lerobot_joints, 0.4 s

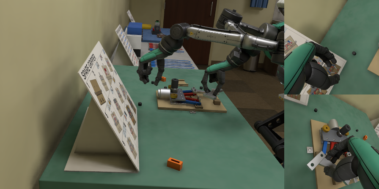R joints 119 0 -100 97 76 -102 127, 458 88 87, 3 1 -100, 84 -55 2, 13, tips 16 32 125, 24 60 126, 6 60 125, -10 43 56, -22 42 51. L joints 117 33 -102 65 103 -55 1, 701 145 135, 0 0 -100, -86 51 0, 25, tips 15 -27 124, 24 -67 125, 6 -67 125, -10 -40 66, -21 -39 60. Torso joints 180. Base. Camera 745 1142 446, -1 -94 -35, -100 -1 5
{"right_j1.pos": 119.5, "right_j2.pos": 0.2, "right_j3.pos": -99.5, "right_j4.pos": 97.0, "right_j5.pos": 75.7, "right_j6.pos": -101.5, "right_j7.pos": 127.3, "right_grip.pos": 14, "right_thumb_x.pos": 16.2, "right_thumb_y.pos": 31.9, "right_thumb_z.pos": 124.6, "right_index_x.pos": 24.0, "right_index_y.pos": 60.3, "right_index_z.pos": 125.9, "right_middle_x.pos": 6.5, "right_middle_y.pos": 60.3, "right_middle_z.pos": 125.1, "right_ring_x.pos": -9.9, "right_ring_y.pos": 43.0, "right_ring_z.pos": 55.6, "right_little_x.pos": -21.9, "right_little_y.pos": 41.8, "right_little_z.pos": 51.0, "left_j1.pos": 117.0, "left_j2.pos": 32.9, "left_j3.pos": -102.2, "left_j4.pos": 65.0, "left_j5.pos": 103.0, "left_j6.pos": -54.8, "left_j7.pos": 0.6, "left_grip.pos": 26, "left_thumb_x.pos": 15.2, "left_thumb_y.pos": -26.6, "left_thumb_z.pos": 124.4, "left_index_x.pos": 23.8, "left_index_y.pos": -67.1, "left_index_z.pos": 125.1, "left_middle_x.pos": 6.2, "left_middle_y.pos": -66.7, "left_middle_z.pos": 124.9, "left_ring_x.pos": -9.8, "left_ring_y.pos": -40.4, "left_ring_z.pos": 66.1, "left_little_x.pos": -21.5, "left_little_y.pos": -38.8, "left_little_z.pos": 59.7, "t1.pos": 179.9, "forward.pos": 0.0, "left.pos": 0.0, "turn_left.pos": 0.0}

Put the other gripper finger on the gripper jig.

{"right_j1.pos": 119.2, "right_j2.pos": -1.4, "right_j3.pos": -102.2, "right_j4.pos": 88.6, "right_j5.pos": 87.7, "right_j6.pos": -109.9, "right_j7.pos": 147.4, "right_grip.pos": 0, "right_thumb_x.pos": 17.6, "right_thumb_y.pos": 46.4, "right_thumb_z.pos": 120.1, "right_index_x.pos": 22.1, "right_index_y.pos": 52.3, "right_index_z.pos": 122.6, "right_middle_x.pos": 6.1, "right_middle_y.pos": 55.1, "right_middle_z.pos": 122.9, "right_ring_x.pos": -10.1, "right_ring_y.pos": 42.5, "right_ring_z.pos": 56.1, "right_little_x.pos": -21.4, "right_little_y.pos": 41.4, "right_little_z.pos": 51.4, "left_j1.pos": 116.7, "left_j2.pos": 32.8, "left_j3.pos": -102.3, "left_j4.pos": 64.8, "left_j5.pos": 103.0, "left_j6.pos": -54.6, "left_j7.pos": 0.4, "left_grip.pos": 26, "left_thumb_x.pos": 15.1, "left_thumb_y.pos": -26.8, "left_thumb_z.pos": 124.4, "left_index_x.pos": 23.8, "left_index_y.pos": -67.1, "left_index_z.pos": 125.1, "left_middle_x.pos": 6.2, "left_middle_y.pos": -66.7, "left_middle_z.pos": 124.8, "left_ring_x.pos": -9.9, "left_ring_y.pos": -40.3, "left_ring_z.pos": 65.9, "left_little_x.pos": -21.3, "left_little_y.pos": -38.8, "left_little_z.pos": 59.6, "t1.pos": 181.1, "forward.pos": -0.2, "left.pos": 0.1, "turn_left.pos": 0.0}
